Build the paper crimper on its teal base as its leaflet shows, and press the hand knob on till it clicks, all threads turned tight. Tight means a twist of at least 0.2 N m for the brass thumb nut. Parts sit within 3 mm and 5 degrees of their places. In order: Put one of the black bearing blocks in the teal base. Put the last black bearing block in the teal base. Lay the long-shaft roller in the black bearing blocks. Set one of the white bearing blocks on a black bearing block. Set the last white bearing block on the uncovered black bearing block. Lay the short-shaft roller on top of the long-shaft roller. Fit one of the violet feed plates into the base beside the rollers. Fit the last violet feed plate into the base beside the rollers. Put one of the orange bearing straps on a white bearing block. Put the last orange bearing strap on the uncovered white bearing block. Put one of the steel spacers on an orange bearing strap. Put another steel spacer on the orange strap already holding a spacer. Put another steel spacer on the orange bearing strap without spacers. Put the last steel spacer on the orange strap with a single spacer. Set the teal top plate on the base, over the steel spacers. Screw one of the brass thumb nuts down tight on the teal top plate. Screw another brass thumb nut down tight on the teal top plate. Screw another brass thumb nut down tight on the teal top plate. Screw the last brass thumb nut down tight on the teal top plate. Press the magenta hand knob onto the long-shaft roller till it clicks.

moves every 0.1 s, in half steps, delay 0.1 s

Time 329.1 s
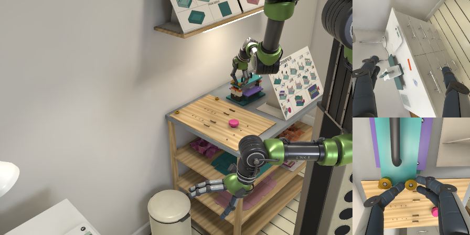C533 R579720680504600496574494433022t500478645i512518645m488518646e588650585 L514704437424564499564576501126t500575645i512426647m488426647e632651439

R500496497500360503500m500502500
R500496497500360503500t500499501i500502501
R501496496499360502500t500499501m500502500
R501496496499362502500i500502501
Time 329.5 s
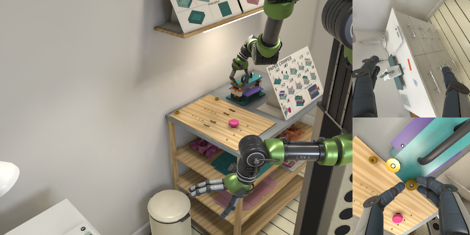C533 R579720680505600501598495517024t500478645i512519646m488520646e590644597 L514704437424564499564576501126t500575645i512426647m488426647e632651439

R501496496497362500500
R501496496497366500500i500501500
R501496496497370500500
R504496495497376500500i500501500
